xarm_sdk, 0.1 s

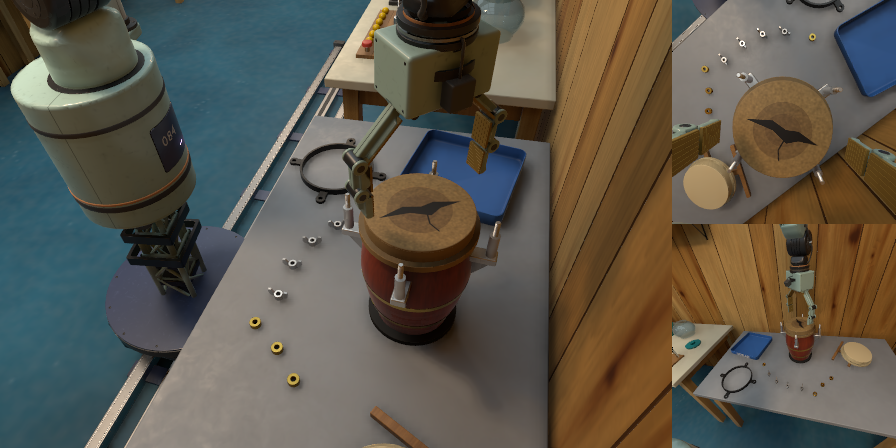R 704 -328 983, -1 2 -100, 84 54 0, 176. Base. Camera 678 -870 1470, -13 68 -72, 99 13 -7
arm.set_servo_cartesian([704.0, -328.0, 983.4, 179.8, -1.0, 123.0])
arm.set_gripper_position(850)
base.move(0.0, 0.0, 0.0)

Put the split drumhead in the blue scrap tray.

arm.set_servo_cartesian([710.5, -341.1, 982.6, 179.9, 0.1, 122.9])
base.move(0.1, 0.1, 0.0)
